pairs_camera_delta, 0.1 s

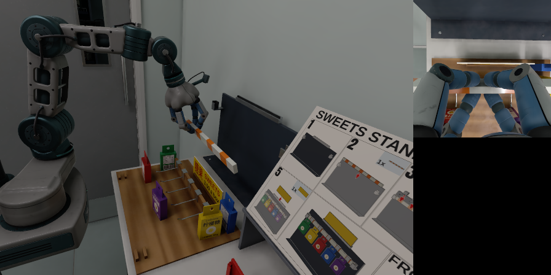R -45 -37 788, 29 80 52, -30 60 -75, 16, tips 0 -18 154, 17 0 155, 0 17 155, -17 0 154. Base. Camera 1400, 7 -90 -43

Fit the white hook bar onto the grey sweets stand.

position x=+49 y=-24 z=+13 rotation rx=+0.5 ry=+0.0 rz=+0.0 grip=-14 thumb thumb_x=+0 thumb_y=+23 thumb_z=-14 index index_x=-35 index_y=-1 index_z=-25 middle middle_x=+0 middle_y=-37 middle_z=-29 ring ring_x=+35 ring_y=-1 ring_z=-26 | base forward=+0 left=+0 turn_left=+0.0
